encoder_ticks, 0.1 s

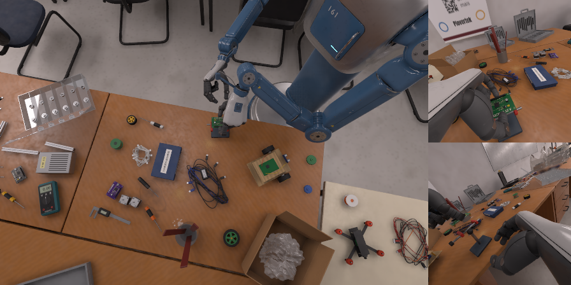R joints -20 36 -12 116 57 -22 39, 542 -174 841, 20 84 -50, 97 -23 1, 40, tips 21 36 176, 34 97 178, 9 97 178, -15 57 94, -31 55 84. L joints 23 3 -50 110 -24 -113 101, 645 -33 937, 30 -19 -93, -55 -84 -1, 29, tips 23 -32 157, 23 -101 158, 9 -64 89, -14 -61 79, -31 -59 72. Torso joints 485. Camera 869 260 1977, -14 -21 -97, -83 55 0
1817,2455,1910,3366,2692,1800,2488,40,21,36,176,34,97,178,9,97,178,-15,57,94,-31,55,84,2314,2081,1476,3302,1776,758,3198,29,23,-32,157,23,-101,158,9,-64,89,-14,-61,79,-31,-59,72,485

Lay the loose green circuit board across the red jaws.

1818,2454,1909,3366,2692,1800,2488,40,21,36,176,34,97,178,9,97,178,-14,58,93,-30,55,84,2305,2093,1471,3289,1782,785,3211,14,23,-40,155,24,-94,156,9,-64,89,-15,-61,79,-31,-60,73,485
